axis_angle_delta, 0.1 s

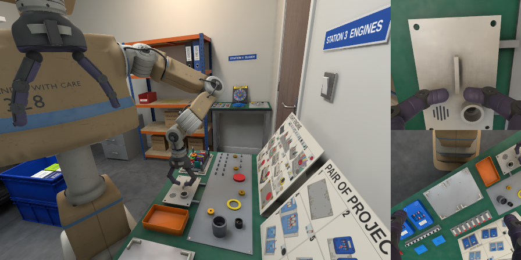R 284 10 1228, 0 0 -100, 0 100 0, 126, tips 0 -74 146, 0 74 147. L 147 317 814, 0 0 -100, 84 54 0, 17, tips 0 17 130, 0 -16 131. Base. Camera 674 -28 1287, -72 60 -34, 66 75 -7

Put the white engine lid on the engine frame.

right position: 0.0 0.0 0.0; rotation: -0.14 -0.99 0.07 0.1
left position: 0.0 0.1 -1.3; rotation: -1.00 0.00 0.07 0.5; gripper: 1.7; thumb: 0.0 -0.1 0.0; index: 0.0 0.0 -0.1
base: 0.0 0.0 0.0
